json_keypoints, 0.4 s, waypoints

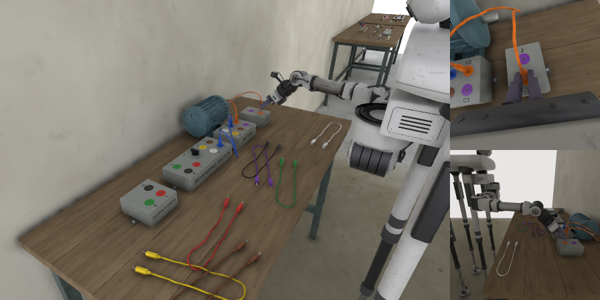R 757 -482 96, 71 -1 -70, 0 -100 1, 12. Base. Camera 232 741 646, 44 -73 -52, -86 -52 0
{"arm": {"points": [672.0, -481.1, 179.8, 757.4, -465.7, 95.4, 757.5, -497.8, 95.7]}, "base": [0.0, 0.0, 0.000]}

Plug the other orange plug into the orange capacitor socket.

{"arm": {"points": [672.0, -481.4, 167.7, 757.4, -472.0, 83.4, 757.4, -492.2, 83.6]}}
